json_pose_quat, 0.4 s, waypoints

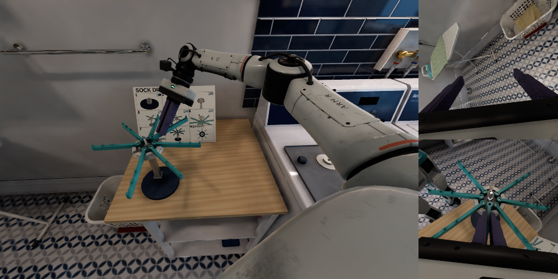R 580 -116 155, -17 59 -79, 96 28 0, 8. L 382 538 209, 68 20 -71, -51 -56 -65, 128. Base. Camera 141 -43 483, 64 -39 -67, -52 -85 0
{"right": {"position": [0.580, -0.116, 0.155], "rotation": [0.261, -0.566, -0.758, -0.195], "gripper": 0.008}, "left": {"position": [0.382, 0.538, 0.209], "rotation": [0.254, -0.837, 0.392, -0.285], "gripper": 0.128}, "base": [0.000, 0.000, 0.000]}

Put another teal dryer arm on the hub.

{"right": {"position": [0.580, -0.116, 0.149], "gripper": 0.000}, "left": {"position": [0.382, 0.539, 0.209]}, "base": [0.000, 0.000, -0.001]}
